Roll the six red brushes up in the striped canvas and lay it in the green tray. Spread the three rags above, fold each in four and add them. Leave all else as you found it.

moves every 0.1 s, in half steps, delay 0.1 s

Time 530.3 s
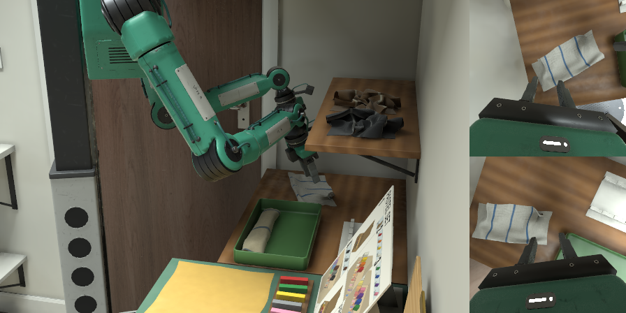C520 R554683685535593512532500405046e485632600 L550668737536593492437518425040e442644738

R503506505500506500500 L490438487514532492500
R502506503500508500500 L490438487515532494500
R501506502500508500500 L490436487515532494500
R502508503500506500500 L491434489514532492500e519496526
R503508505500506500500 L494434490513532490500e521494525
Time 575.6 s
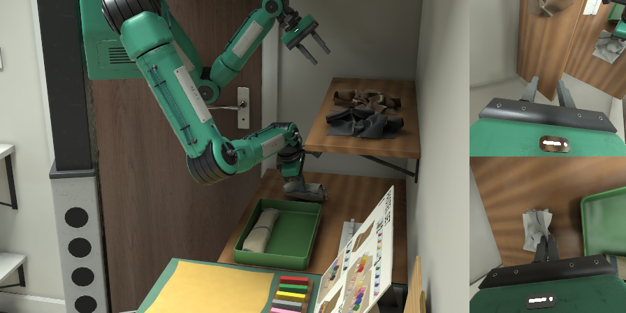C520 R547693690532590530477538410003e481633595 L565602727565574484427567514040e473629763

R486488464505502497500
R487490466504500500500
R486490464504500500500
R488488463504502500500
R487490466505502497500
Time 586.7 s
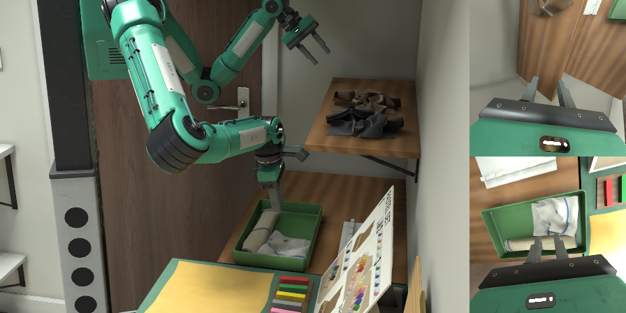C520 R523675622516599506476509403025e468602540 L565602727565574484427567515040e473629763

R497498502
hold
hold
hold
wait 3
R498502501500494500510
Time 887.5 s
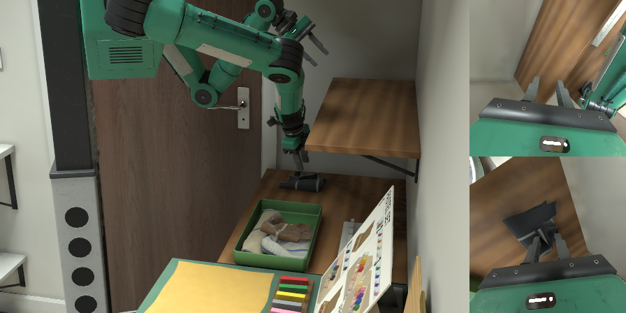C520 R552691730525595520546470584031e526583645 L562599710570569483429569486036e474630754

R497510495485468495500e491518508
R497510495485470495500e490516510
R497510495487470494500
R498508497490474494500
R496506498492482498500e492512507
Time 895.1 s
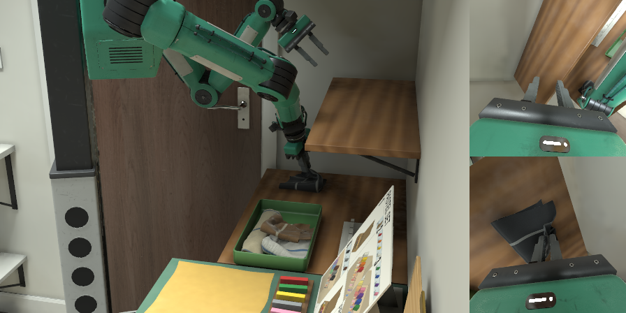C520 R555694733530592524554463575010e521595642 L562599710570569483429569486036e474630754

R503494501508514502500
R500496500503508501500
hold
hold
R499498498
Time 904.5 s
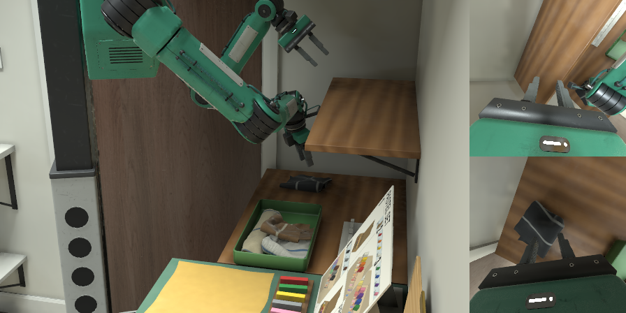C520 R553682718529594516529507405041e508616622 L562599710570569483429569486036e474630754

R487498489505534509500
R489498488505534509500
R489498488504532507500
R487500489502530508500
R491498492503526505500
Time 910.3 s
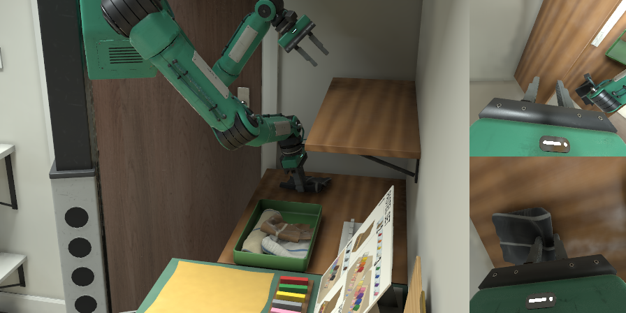C520 R551705717526596503465512407021e496624635 L562599710570569483429569486036e474630754

R497498499499500498497
hold
R497498499500500500497
hold
R499498498500500500497
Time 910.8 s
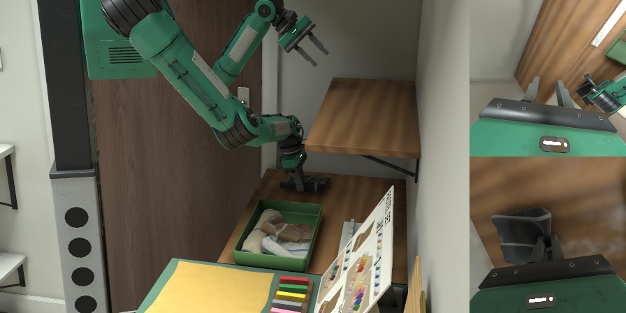C520 R550705717527596502465512407015e496624636 L562599710570569483429569486036e474630754

hold
R499498498500500500497
hold
R497498499502500499497
hold
R499498498500500500497
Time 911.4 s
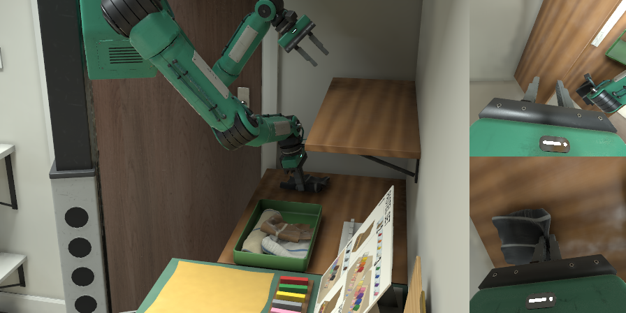C520 R550705717527596503465513407008e496625635 L562599710570569483429569486036e474630754

hold
hold
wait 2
R498500501
hold
hold
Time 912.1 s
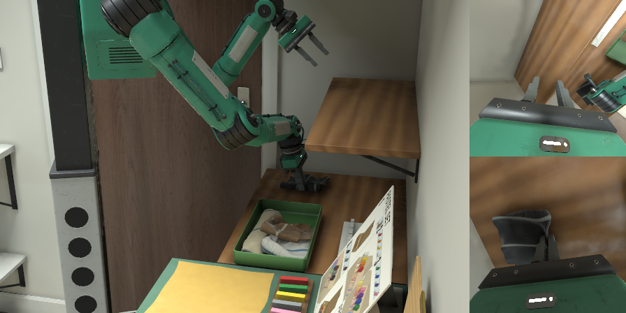C520 R551705717527596503465512407004e496624636 L562599710570569483429569486036e474630754

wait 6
R499500498500500500504
hold
hold
hold
hold
R498498492502500499500
R496496484505500497500
R492492474509500495500
R491490468511500496500
R490490467511502496500e497508442
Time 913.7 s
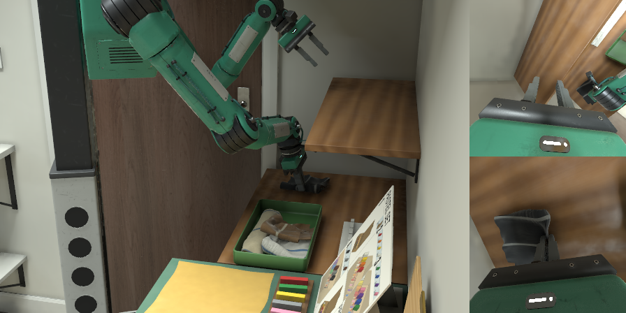C520 R550704714529596507465517408004e495627627 L562599710570569483429569486036e474630754

R491488468511500496500
R491486468510498497500
R491484468510498497500
R492484470510498497500
R494484469507498496500
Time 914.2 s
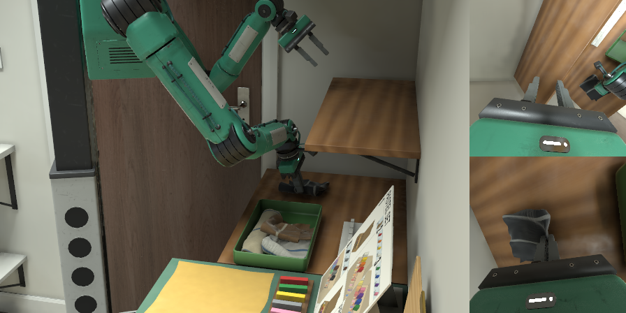C520 R548701705532593516466527410004e493629612 L562599710570569483429569486036e474630754

R493482467505498497500
R491482468508496498500
R492482470508496498500
R494482469508498498500
R494484469507498496500
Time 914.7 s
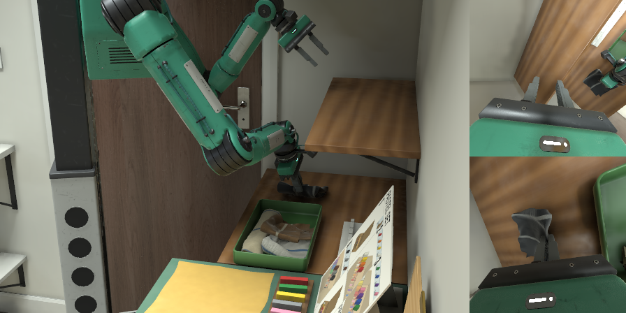C520 R546696697533591523469534411004e490629599 L562599710570569483429569486036e474630754

R491484468507496496500e496490456
R491484468505496497500e499488457
R493484467504496500500
R493486467504498500500
R493486467503498498500
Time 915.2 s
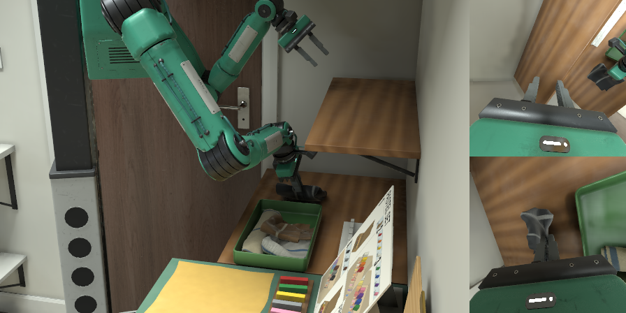C520 R545693689534589529473539412004e489626588 L562599709570569483429569486036e474630754

R491488468503496498500
R491488468503496498500
R492488466504498500500
R493488467504498500500
R494488473503498498500
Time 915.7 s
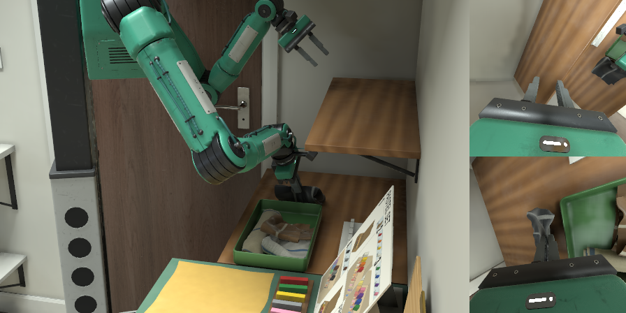C520 R543690680534588533475542413004e486624577 L562599709570569483429569486036e474630754

R495492482502498499500
R495494491502498499500
hold
hold
hold
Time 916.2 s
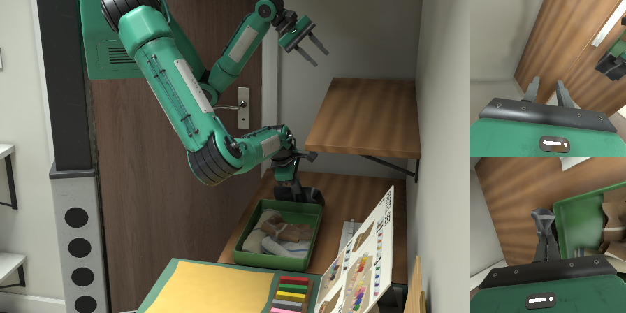C520 R542688676534587535477544413004e485623574 L562599709570569483429569486036e474630754

hold
hold
R498500504
hold
hold
hold
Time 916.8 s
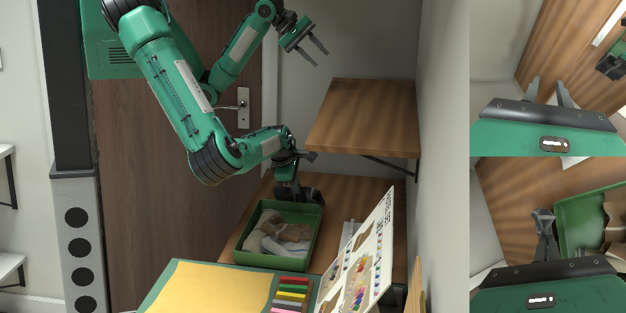C520 R542689677534587535477544413004e485623575 L562599709570569483429569486036e474630754

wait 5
R496498493
R495496487e504490486
R493496479
R490496474
R488496470502498499500
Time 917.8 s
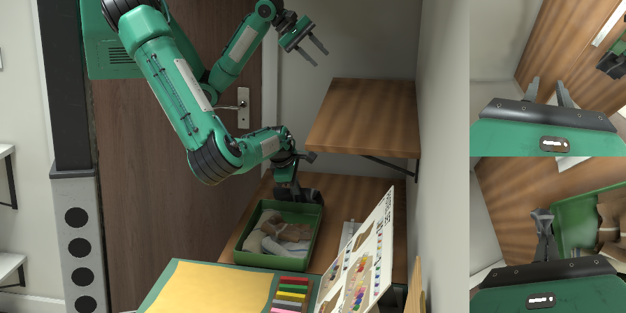C520 R541688672534587535477544413004e484621571 L562599709570569483429569486036e474630754

R490496471
R489498469
R490496471
R490496471
R490498471500498500500
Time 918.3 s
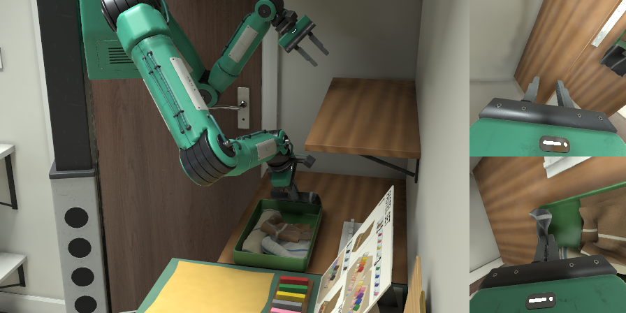C520 R539688664534587536478545414004e480618563 L562599709570569483429569486036e474630754

R488500470
R488500470
R488502470502500499500
R489502472
R489502472500500500500
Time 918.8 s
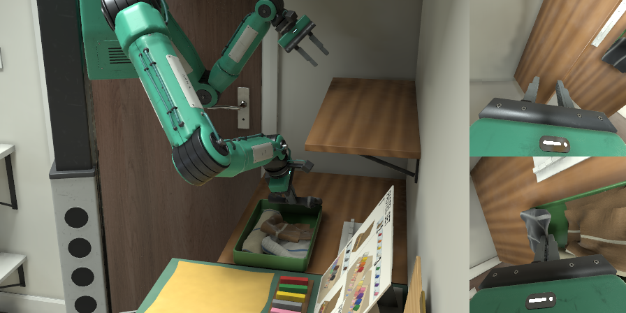C520 R536688656534586537478546414004e477615556 L562599709570569483429569486036e474630754

R489502472e497484479
R490504471e497482479
R489504472
R489504476
R494502485
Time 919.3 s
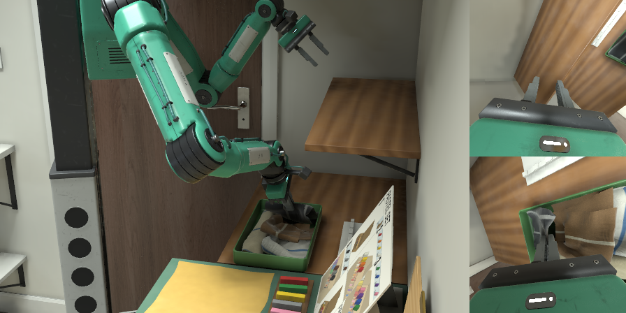C520 R534690649534586537478546414004e474611551 L562599709570569483429569486036e474630754

R496500493
hold
R498498501
hold
hold
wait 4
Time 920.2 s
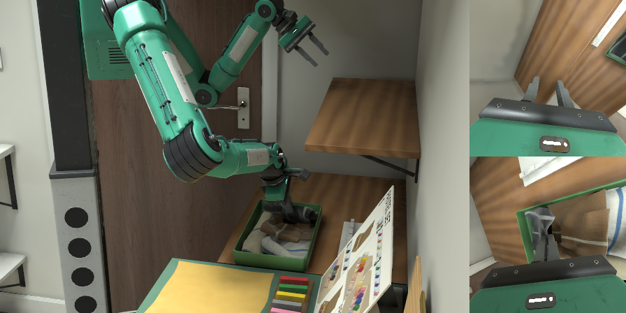C520 R534690648534586537478546414004e474610550 L562599709570569483429569486036e474630754

R497502499
R495506496
R493510492
R492512491
R492516491
R493516492
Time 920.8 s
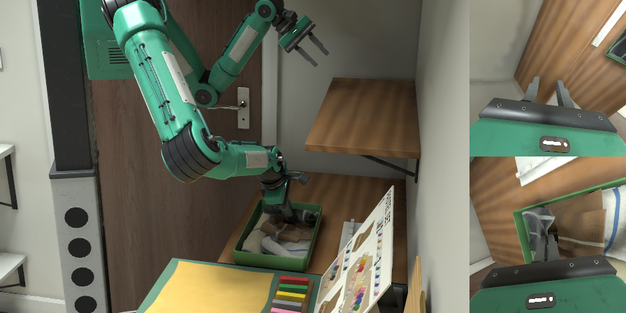C520 R533693646534586537478545414004e473610550 L562599709570569483429569486036e474630754

R494516494
R494516494497500499500
R495514496
R496510498498500501500
R497504499498500501500
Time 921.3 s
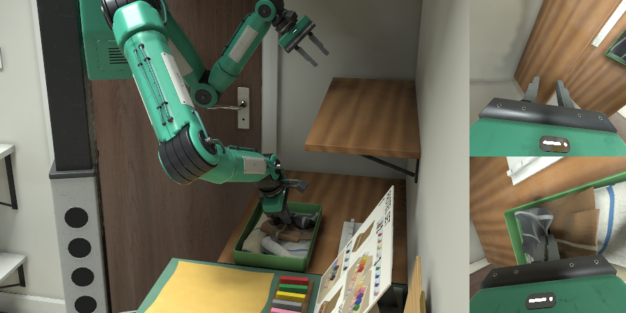C520 R532697644534587536478545413004e472611550 L562599709570569483429569486036e474630754

hold
hold
hold
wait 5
R497500502500500500526
hold
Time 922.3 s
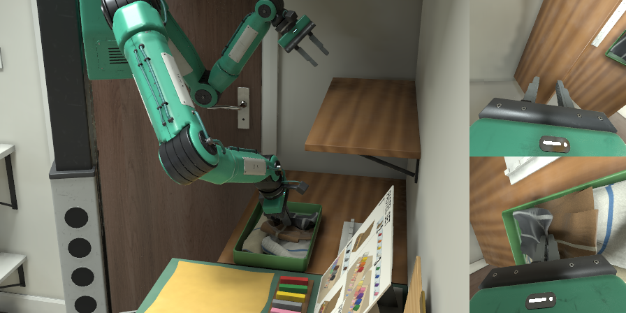C520 R532698644534587536478544413005e472612550 L562599709570569483429569486036e474630754

hold
hold
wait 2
R497490499
R495482496
R492474491
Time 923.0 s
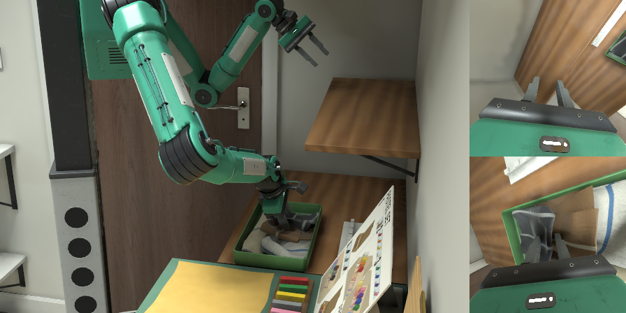C520 R532697643534587536478544413030e471611549 L562599709570569483429569486036e474630754

R491468489
R489466488
R487464489
R483456487494500501500e504472479
R480444486489500501500
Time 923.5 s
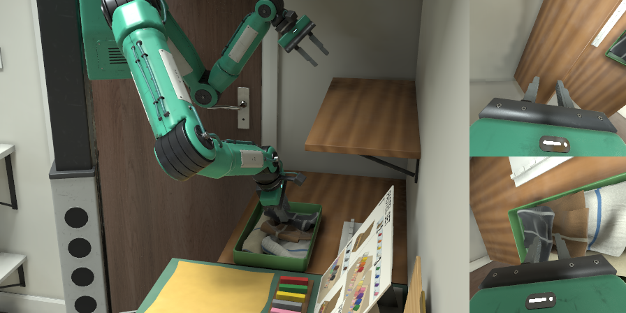C520 R529689640533587535478544413030e470605544 L562599709570569483429569486036e474630754

R478438485488500502500
R473436485488500502500
R469436486487500505500
R465438490485498506500
R457440493484498509500
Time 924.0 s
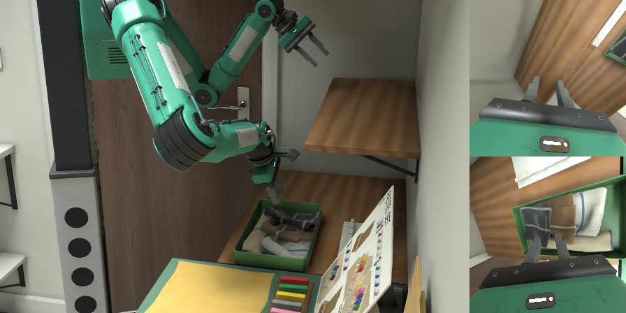C520 R523673636531592525477533408030e471598539 L562599709570569483429569486036e474630754

R447438496482498513500
R441438497481498515500e524486502
R440442500481498515500
R449452499485498513500
R462466501490498510500
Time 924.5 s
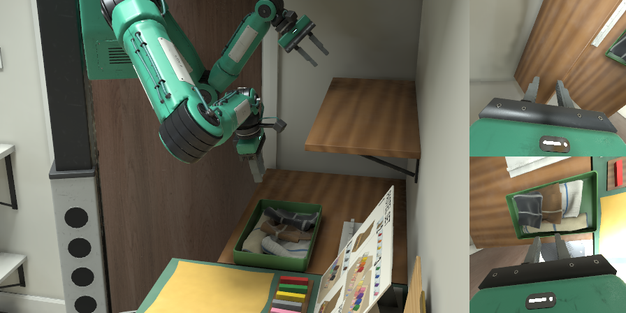C520 R509657634520598510476515404030e475595539 L562599709570569483429569486036e474630754

R479482500494500506500
hold
hold
hold
hold
R498498504
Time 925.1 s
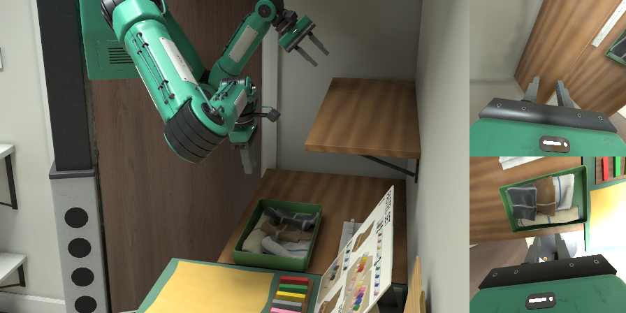C520 R506654634516598507476511404030e476595540 L562599709570569483429569486036e474630754

hold
R498498504
hold
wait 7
R497500502500500500540 L497498502500500500540
R497500502500500500540 L497498502500500500540
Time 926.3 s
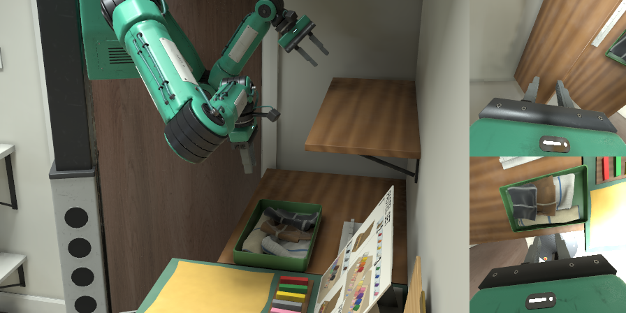C520 R506654634516598507476511404030e476596540 L562599709570569483429569486037e474630754

R498498501500500500540 L497498502500500500540
R498498501500500500540 L497498502500500500540
R498498501500500500530 L498498501500500500529
hold
hold
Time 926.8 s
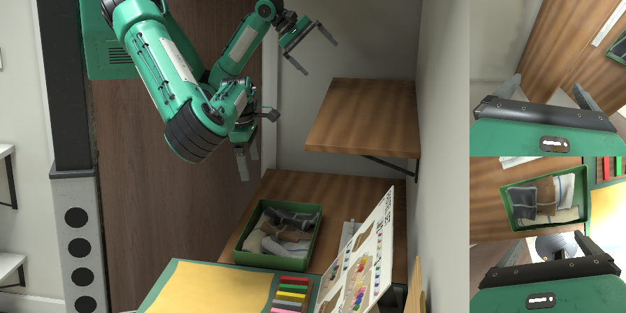C520 R506654634516599507476511404110e476595540 L562599709570570483428568486110e474630754

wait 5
L496500505
hold
hold
hold
hold
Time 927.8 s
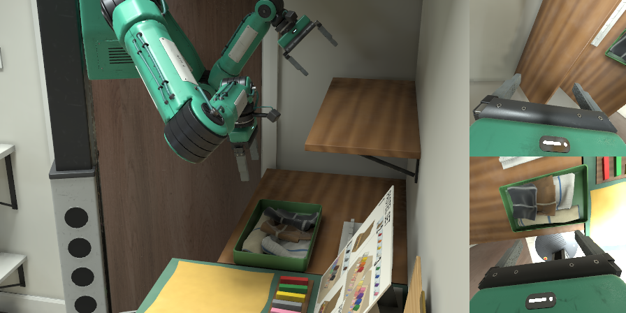C520 R506654634516599507476511404110e476595540 L562599710570570483428568486110e474630754

hold
hold
hold
hold
hold
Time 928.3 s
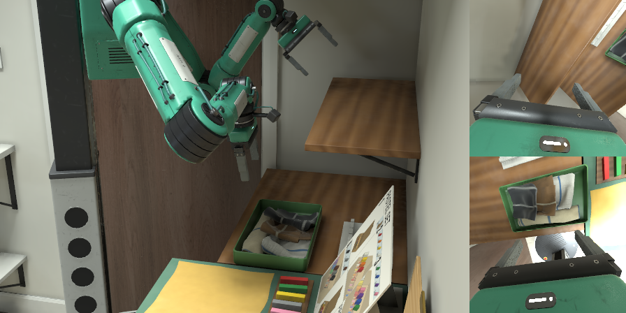C520 R506654634516599507476511404110e476595540 L562599709570570483428568486110e474630754

done
